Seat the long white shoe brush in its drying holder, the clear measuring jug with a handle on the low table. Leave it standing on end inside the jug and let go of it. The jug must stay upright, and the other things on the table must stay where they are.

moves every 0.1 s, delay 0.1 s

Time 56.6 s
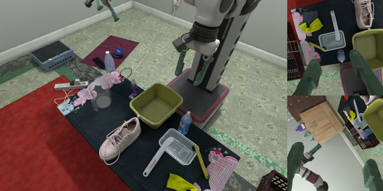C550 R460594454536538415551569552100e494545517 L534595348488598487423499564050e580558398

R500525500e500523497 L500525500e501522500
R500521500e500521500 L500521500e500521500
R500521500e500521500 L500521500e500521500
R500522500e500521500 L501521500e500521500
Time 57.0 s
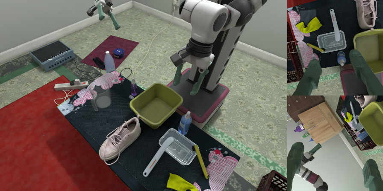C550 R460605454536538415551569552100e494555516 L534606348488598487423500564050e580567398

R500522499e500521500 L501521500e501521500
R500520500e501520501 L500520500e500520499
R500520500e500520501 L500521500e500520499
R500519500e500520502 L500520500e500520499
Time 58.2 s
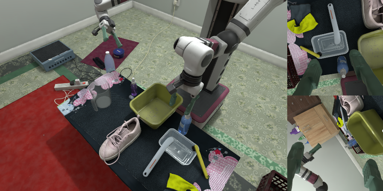C550 R460632454536538415551569552100e494583516 L534634348488598487423500564050e580595398

R500521500e500521500 L501521500e500521500
R500521500e500521500 L501521500e500521500
R500521500e500521500 L500521500e500521500
R500521500e500521501 L500521500e500521499
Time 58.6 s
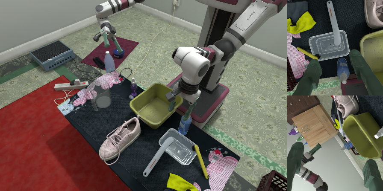C550 R460642454536538415551569552100e494592516 L534643348488598487423500564050e580604398

R500520500e501521502 L500520500e500521499
R500520500e501521501 L500521500e500521499
R500521500e500521500 L500521500e500521500
R500522500e500521500 L500522500e500521500
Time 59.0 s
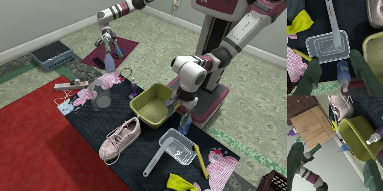C550 R460651454536538415551569552100e494602516 L534652348488598487423500564050e580614398

R500521500e500521500 L500521500e500521500
R500521500e500521501 L500521500e500521500
R500520500e501521501 L500520500e500521500
R500519500e501520503 L500518500e500521499
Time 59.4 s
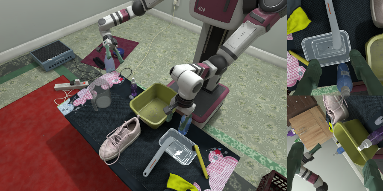C550 R460660454536538415551569552100e494611517 L534662348488598487423500564050e580623398

R500516500e501519505 L500515500e499520499
R500512500e501514504 L500512500e500515499
R500507500e500508502 L500508500e500509499
R501504500 L501504500
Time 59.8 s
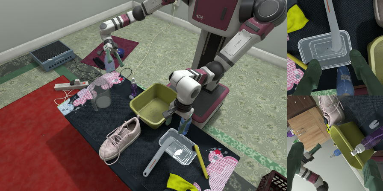C550 R460666454536538415551569552100e494617518 L534667348488598487423499564050e580630398

hold
L500501500
hold
hold
hold
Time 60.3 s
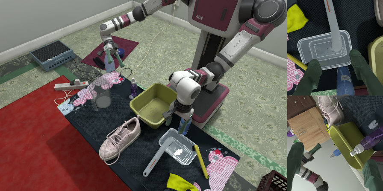C550 R461666454536538415551569552100e494618518 L534667348488598487423500564050e580630398

L499513500
L498526499500500501500
L497536498499500501500
L496541498498499501500
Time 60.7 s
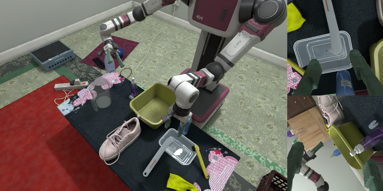C550 R461666454536538415551569552100e494618518 L533677347488598486423499564050e581631399

L496541498498499502500
L497537498498500502494
L498530498
L498523498499500501500
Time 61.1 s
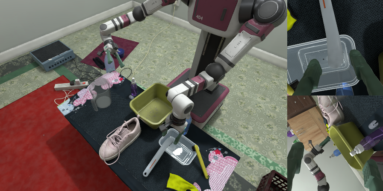C550 R461666454536538415551569552100e494618518 L532693346486598484423500564050e581631398

L498515498499500501500
L499510499499500501460
L499504500499500500460
L500500500500500500460
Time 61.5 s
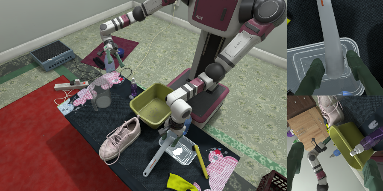C550 R461666454536538415551569552100e494618518 L531698346486598483423500564032e581630397

L500498500
L500497500
L500497500
L500498500
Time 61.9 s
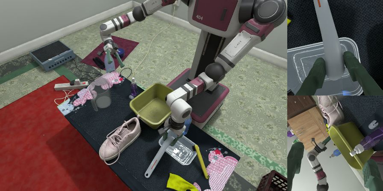C550 R461666454536538415551569552100e494618518 L531697346485598483423500564029e581630397

L500498500
L500497500
L500497500
L500498500
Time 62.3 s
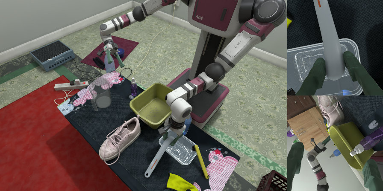C550 R461666454536538415551569552100e494618518 L531696346486598483423500564029e581631397

hold
hold
hold
hold
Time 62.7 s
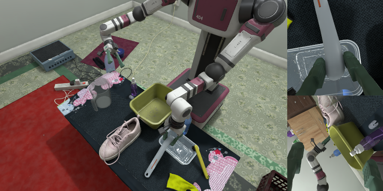C550 R461666454536538415551569552100e494618518 L531696346486598483423500564029e581631397

L500499500
hold
hold
hold
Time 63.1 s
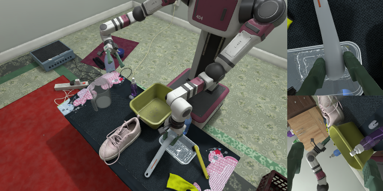C550 R461666454536538415551569552100e494618518 L531695346486598483423500564029e581631397

hold
hold
hold
hold
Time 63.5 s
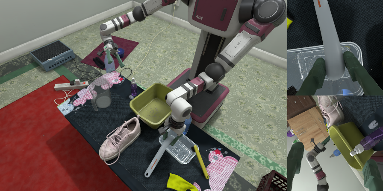C550 R461666454536538415551569552100e494618518 L531695346486598483423500564029e581631397

hold
hold
hold
hold
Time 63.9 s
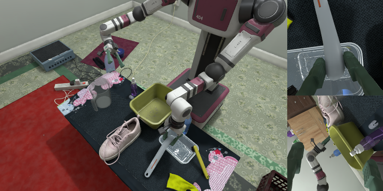C550 R461666454536538415551569552100e494618518 L531695346486598483423500564029e581631397

R501497496499497505460 L501495500
R503494491497493509460 L501488500
R504491487495490514460 L500479500
R505488483494487517500 L499470500
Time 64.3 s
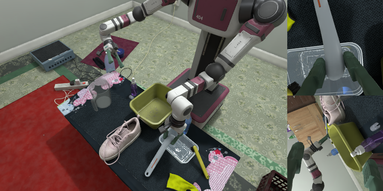C550 R462664451539539417536577553094e494618517 L531690346485597483423499564029e582631398

R506486481493485520460 L497461501501499502500
R507485480493484521464 L495457503502498504500
R508485480493484522500 L491458505505496507500
R508484480492484522500 L487462507507494510500
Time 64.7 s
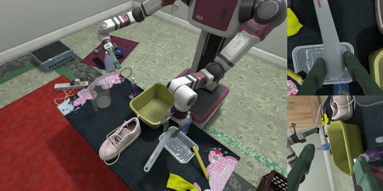C550 R465658442545544422498588548059e493618514 L529673347480597486421492561029e581631399

R507484480492484522500 L482466510510492513500
R507485481492485522500 L478470513512491516500
R507484481492485522500 L473470518516491518500
R507484480492485523500 L469468523520490517500
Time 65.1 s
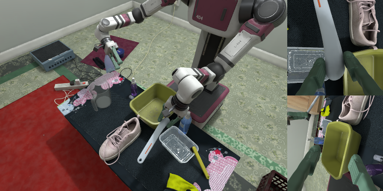C550 R468651434547551427458585532049e492618511 L519659353459591499419464546029e580630396

R507484480492486523500 L465465528524491513500
R507484480491487523500 L464462533527492508500
R507483480491487523500 L465461536528493501500
R508483479491487523500 L467462537527493495500
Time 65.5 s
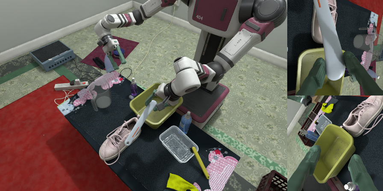C550 R471644425542558430426566510049e491619507 L504643367447581526420443517029e574623391

R508483479490487523500 L470466536527492491500
R507483480490487522500 L474471536526491490500
R507482480490487522500 L476476534526489490500
R508482479489488523500 L478480532525488491500
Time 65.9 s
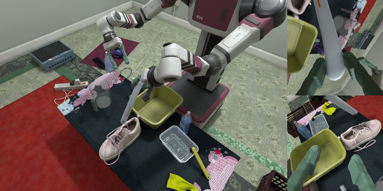C550 R474636416536561429408537485049e491622501 L492630382454573550412455485029e565611388

R508482480489488523500 L481484528523489492500
R508482480489488523500 L484486524521490493500
R507483482490490521500 L488490518516491495500
R507484484491491519500 L493493512511494497500
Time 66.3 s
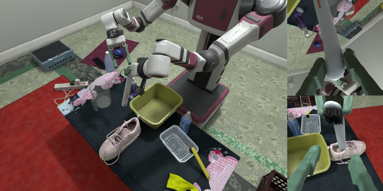C550 R477628407528560425406500466049e493625494 L485624393452561563412473460029e563608389

R506487488493493515500 L497496506506497498500
R504491492495495510500
R502495495497498505500
L500500500500500501500
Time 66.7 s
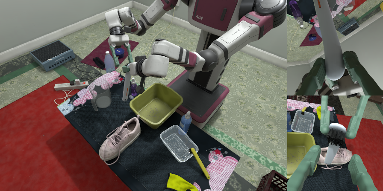C550 R479624403524558422411481459049e495626490 L484623395452558565413477456029e562608389

hold
R500500501500500500500
hold
R500500500
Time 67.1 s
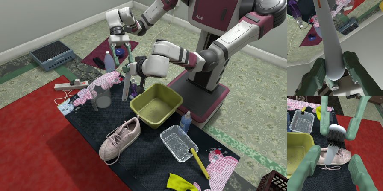C550 R479624403523558422411481459049e495626490 L484623395451558565413476456029e563608389

hold
hold
hold
hold
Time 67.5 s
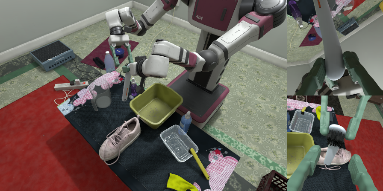C550 R479624403523558422411481459049e495626490 L484623395451558565413476456029e563608389

hold
hold
hold
hold
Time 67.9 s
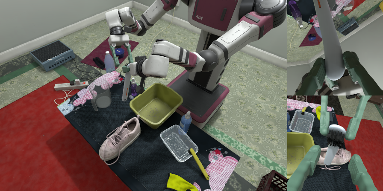C550 R479624403523558422411481459049e495626490 L484623395451558565413476456029e563608389

hold
hold
R502505494
R504510486
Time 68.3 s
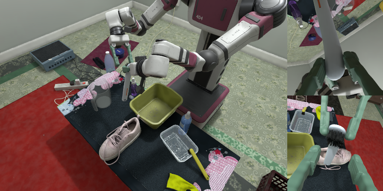C550 R479625402523558422411481459049e496627489 L484623395451558565413476456029e563608389

R507515479
R508518476
R507517477
R506514480500500500494
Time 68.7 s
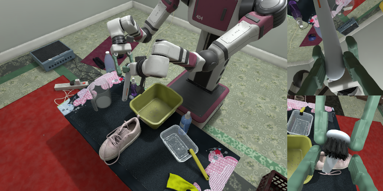C550 R482632392524558422411481459049e504632476 L484623394451558565413476456029e563608389

R505511485
R504507490
R502503495
hold
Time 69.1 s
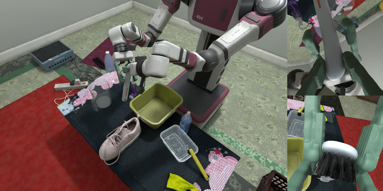C550 R484636387524558422411481459044e508633471 L484623395451558565413476456029e563608389

hold
R500500501500500500460
R500500500500500500460
R500500500500500500461
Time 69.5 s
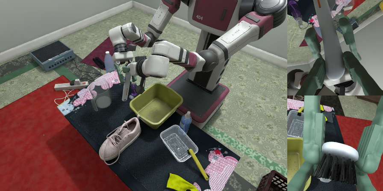C550 R484636388524558422411481459032e508633471 L484623395451558565413476456029e563608389

hold
hold
hold
hold
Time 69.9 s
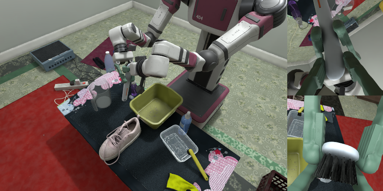C550 R484636388524558422411482459019e508633471 L484623395451558565413476456029e563608389

hold
hold
hold
hold
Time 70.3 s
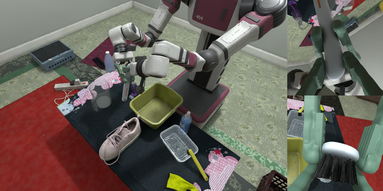C550 R484636388524558422411482459019e508633471 L484623395451558565413476456029e563608389

hold
L500500500500500499527
hold
L500500500500500500500
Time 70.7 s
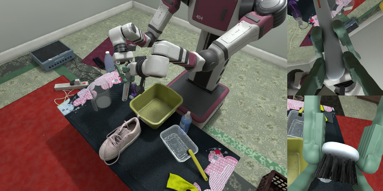C550 R484636388524558422411482459019e508633471 L484623395451558565413476456029e562608389

hold
R500499500
hold
hold
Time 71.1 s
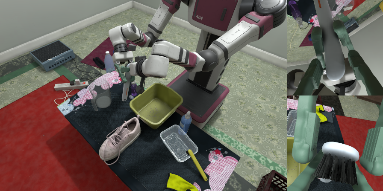C550 R484636388524558422411481459019e508633471 L484623395451558565413476456050e563608389

hold
L501499499
L503496496
L506491492
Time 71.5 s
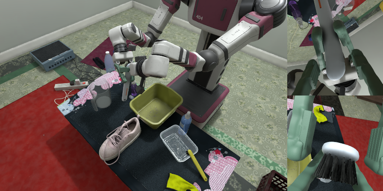C550 R484636388524558422411481459019e508633471 L485622394451558565413476456056e563608389

L510484486
L514479482
R496500502501503500500 L517476478
R490500505503506499500 L517474477
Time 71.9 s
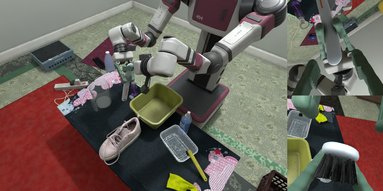C550 R483636388523558422410482460019e508633471 L490614386451558565413476456056e566606381

R482500508505511497500 L514478481
R475501511507516496500 L510485487
R469501514508520496500 L506492494
R464501517509524496500 L502497498
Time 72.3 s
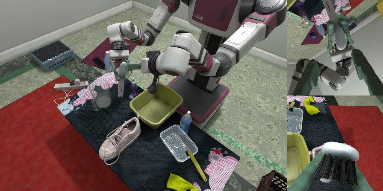C550 R473636392509565424403490480019e505632473 L495607380451558565413476456056e568603375

R463501519509526495500
R464502520509526495500
R465503520508526495500
R465503519507526496500
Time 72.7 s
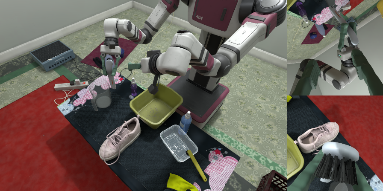C550 R457637401487574434402498518019e501629474 L495607380451558565413476456056e568603375

R466503520507526496500
R467503520507527496500
R467503520506527496500
R468502521505527496500
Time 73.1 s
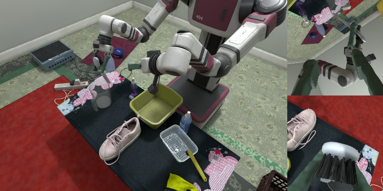C550 R442638410469582451417501555019e497626472 L495607380451558565413476456056e568603375

R471501520504525497500
R474501519503523498500
R480500515502518499500
R486499511502513500500
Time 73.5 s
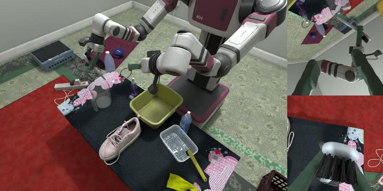C550 R431639417459585466438501578019e495623471 L495607380451558565413476456056e568603375

R493499505501507500500
hold
hold
hold
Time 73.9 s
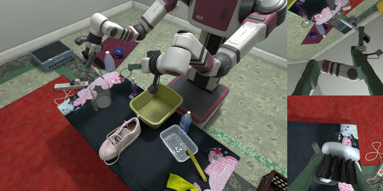C550 R428639419456585471445500584019e494622469 L495607380451558565413476456056e568603375

hold
hold
hold
R500502501
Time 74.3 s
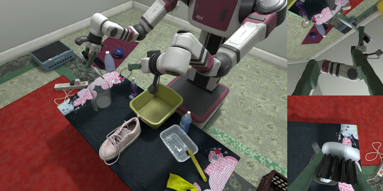C550 R428639419456585471445500584019e494622469 L495607380451558565413476456056e568603375

R500511500
R500521499
R501534499
R501543500
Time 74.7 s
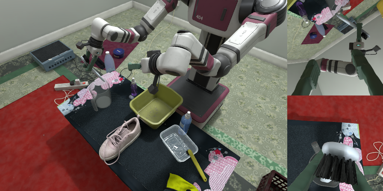C550 R428648419457585471445500583019e497625470 L495607380451558565413476456056e568603375

R501549500
R500549500
R500546500
R501540500
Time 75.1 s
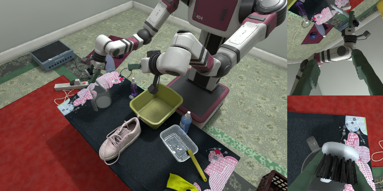C550 R428667419457585471445500583019e501628470 L495607380451558565413476456056e568603375

R501532501
R500524500
R500516500
R500510500
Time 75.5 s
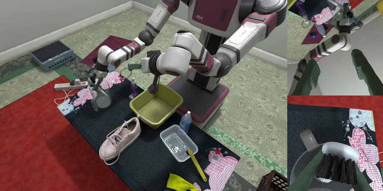C550 R429680419456585471445500583019e504630468 L495607380451558565413476456056e568603375

R500506500
R500503500
hold
hold
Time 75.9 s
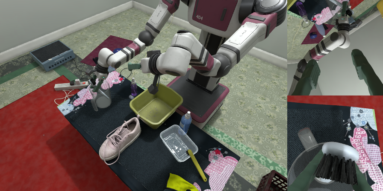C550 R429682419456585471445500583019e504630468 L495607380451558565413476456056e568603375

R500500500
hold
hold
R500500500500500500519
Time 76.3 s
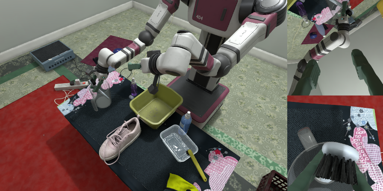C550 R429682419456585471445500583019e504630468 L495607380451558565413476456056e568603375

hold
hold
hold
hold
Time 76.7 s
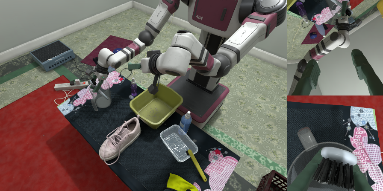C550 R428682419456585471445500583029e504630468 L495607380451558565413476456056e568603375

hold
hold
R502496501
R505490503
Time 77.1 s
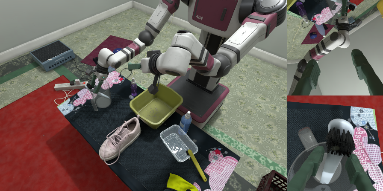C550 R429682419456585471445500583038e504630468 L495607380451558565413476456056e568603375

R508482506
R511474508
R514469509
R515466510
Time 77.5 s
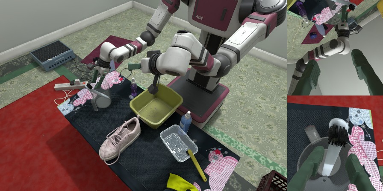C550 R434671422456585471445500584038e507633474 L495607380451558565413476456056e568603375

R513470509
R509477506
R506487504
hold
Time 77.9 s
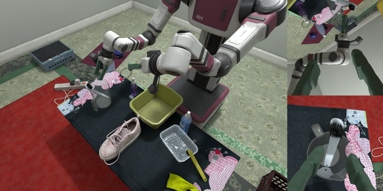C550 R438661425456585471445500584038e507635477 L495607380451558565413476456056e568603375

R500499500
hold
hold
hold
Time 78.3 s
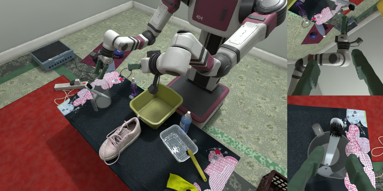C550 R438661425456585471445500583038e507634477 L495607380451558565413476456056e568603375

hold
hold
hold
hold
